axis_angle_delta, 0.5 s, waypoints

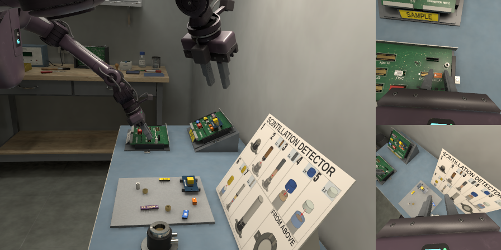R 566 -231 1193, 43 25 -87, 52 -86 1, 31. L 556 333 852, 49 -13 -86, -26 -97 0, 26. Base. Camera 226 -865 1321, 37 87 -32, 93 -38 4

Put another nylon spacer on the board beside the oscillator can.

right position: 0.2 0.0 -0.1; rotation: 0.62 0.76 0.19 0.1
left position: -0.6 -1.5 3.8; rotation: 0.15 0.09 -0.98 2.9; gripper: 2.9
base: 0.0 0.0 0.0
